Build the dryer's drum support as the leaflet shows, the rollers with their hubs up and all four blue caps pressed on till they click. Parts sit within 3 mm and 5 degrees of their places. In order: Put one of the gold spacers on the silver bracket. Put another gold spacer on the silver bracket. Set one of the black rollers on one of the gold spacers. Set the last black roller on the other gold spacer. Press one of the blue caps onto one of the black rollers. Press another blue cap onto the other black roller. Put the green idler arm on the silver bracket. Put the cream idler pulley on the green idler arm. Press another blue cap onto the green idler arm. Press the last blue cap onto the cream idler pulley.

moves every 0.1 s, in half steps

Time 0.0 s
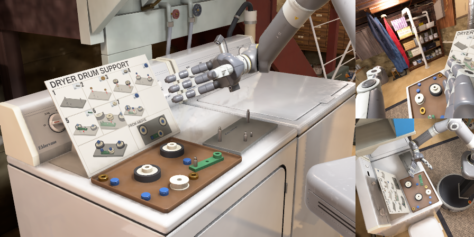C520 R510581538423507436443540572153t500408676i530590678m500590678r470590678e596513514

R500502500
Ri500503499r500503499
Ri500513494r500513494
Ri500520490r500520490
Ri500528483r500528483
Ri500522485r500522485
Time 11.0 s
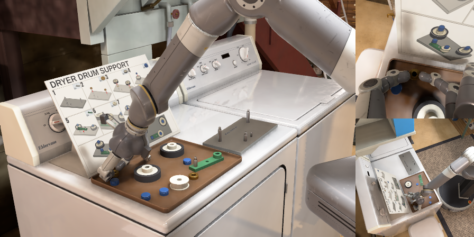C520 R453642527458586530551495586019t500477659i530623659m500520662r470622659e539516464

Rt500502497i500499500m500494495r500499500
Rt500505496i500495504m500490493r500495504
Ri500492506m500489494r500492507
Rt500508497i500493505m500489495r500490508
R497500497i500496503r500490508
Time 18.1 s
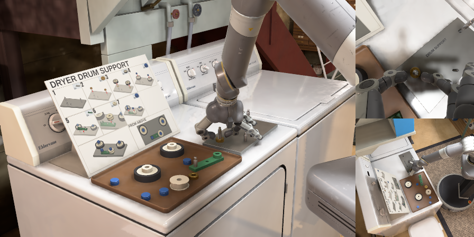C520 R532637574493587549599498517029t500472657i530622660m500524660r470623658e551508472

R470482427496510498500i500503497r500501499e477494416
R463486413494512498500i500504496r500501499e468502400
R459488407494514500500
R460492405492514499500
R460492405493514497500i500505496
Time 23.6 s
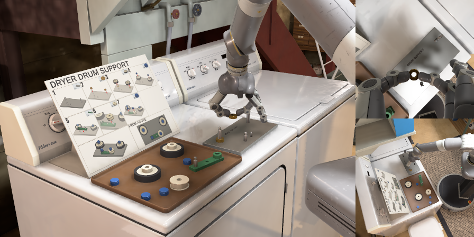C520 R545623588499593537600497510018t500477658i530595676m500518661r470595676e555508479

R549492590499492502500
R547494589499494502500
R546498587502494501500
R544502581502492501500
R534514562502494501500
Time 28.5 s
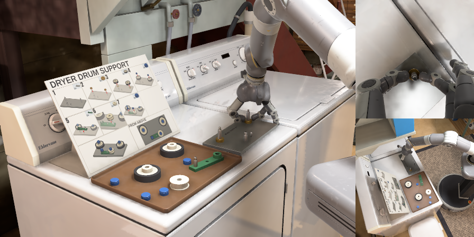C520 R562640617496593537598497519022t500475658i530595676m500520661r470596676e564523508

R503484499501498503500t500497500i500519490r500513493
R500460500503496503500t500499499i500519489r500524485
R490434492507488503500i500515490r500518488
R476424479509482504500i500510492r500515488
R452448458510480507500i500510492m500500499r500508493
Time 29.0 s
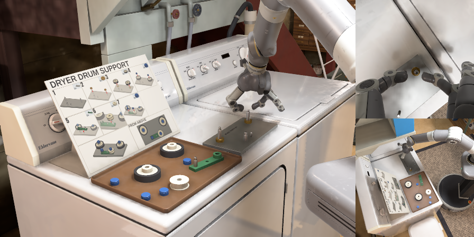C520 R559627615490591541596498527031t500472657i530617663m500526661r470618662e569514502

R431480443510480507500r500506495
R419498435509482504500
R418502433508482506500
R420502432508482506500
R421502434508482506500i500500499
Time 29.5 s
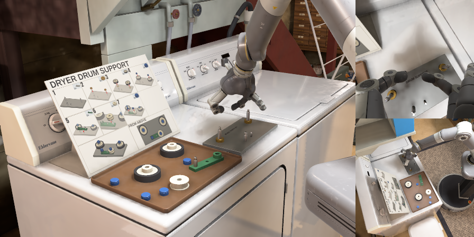C520 R539624598478586547590499544031t500472657i530624657m500526660r470625657e572503491

R418504433508480506500
R420504433510480507500i500501499
R421502434510482508500
R421500434508482508500
R420502433508480506500
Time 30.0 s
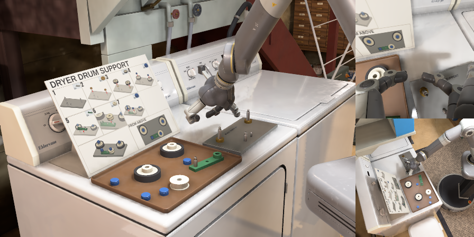C520 R516624579465580549581499559031t500472657i530625656m500526660r470625657e578499488

R419504435508482506500
R421504436508482508500
R424508438508480508500
R447524456508482506500
R468534473506486507500
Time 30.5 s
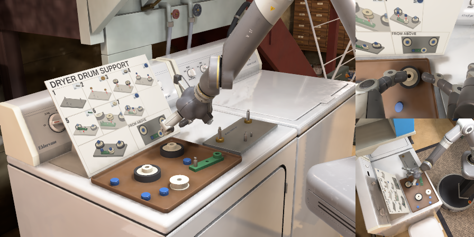C520 R496626563453574549569497572031t500472657i530625657m500526660r470625657e582501494

R485524489
hold
R501504498
R502504501
hold
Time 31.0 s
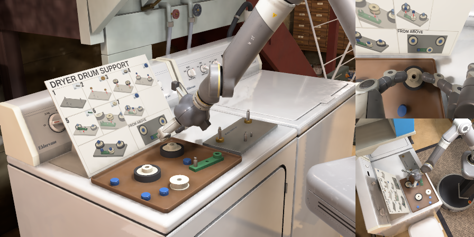C520 R494628561450572548567498574031t500472657i530625657m500526660r470624657e584504499

hold
R500520500
R500538500
R501544503
R500538500502500501500
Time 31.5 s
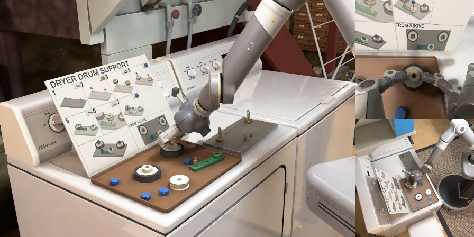C520 R494633562450572547567498574031t500472657i530625657m500526660r470624657e584508504

R501524498
hold
hold
hold
Rt500505500m500495500
hold
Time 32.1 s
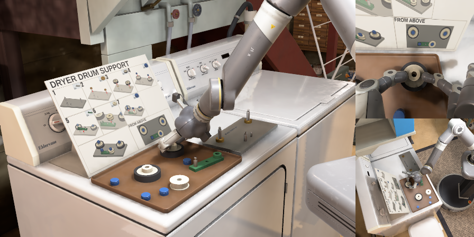C520 R494637562450572548567497574031t500472657i530625657m500526660r470624657e583510506

hold
Rt500503500m500495500
Rt500498500m500495500
Rt500500499i500499501m500497499
Rt500502498i500496504m500496497r500496504
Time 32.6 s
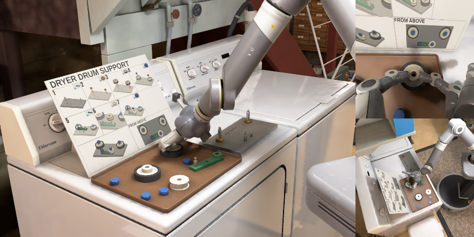C520 R494637562450572548567497574022t500475658i530624657m500519660r470624657e584510506

Rt500506498i500494505m500494497r500494505
R500502500i500494505m500493497r500493506
Ri500495504m500492497r500493505
R500500500t500506498i500493505m500491496r500492506
R500498500t500507497i500493505m500490495r500492506
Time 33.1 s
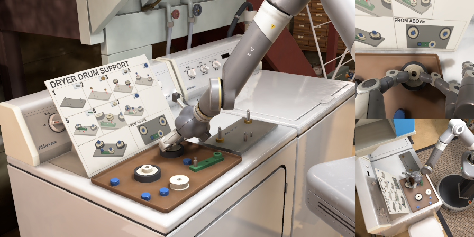C520 R494637562450572548567497574021t500476658i530617664m500520660r470615664e584510506

R500486500i500493505m500489495r500492505
R502468501t500508496i500493504r500494504
R513452505500502500500i500494504m500488494r500495503
R536440513500506500500t500509496i500494503m500487494r500495503
R559442520500508500500i500494503m500486493r500495503
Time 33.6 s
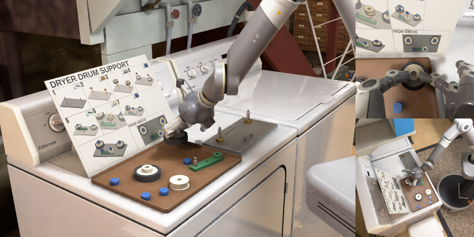C520 R499625564451572550569497572021t500476658i530605671m500520660r470605671e587502499

R578456526498506499500
R589470531498506499500t500510495i500496502m500484492r500496502
R590478534500506500500t500511494i500496502r500496502
R591482532500506500500t500512494i500495503m500483492r500496502
R589488531500506500500i500495502m500483491r500495502
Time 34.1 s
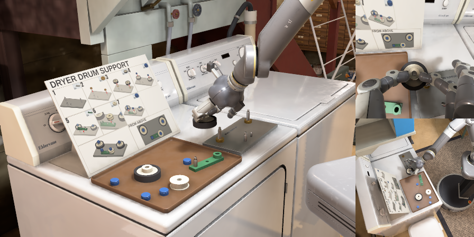C520 R523617572454572552573498568020t500476659i530598674m500519661r470599674e603495493

R575500527500506500500
R552516520500506500500
R528520510
Ri500499501r500499501
R502504501
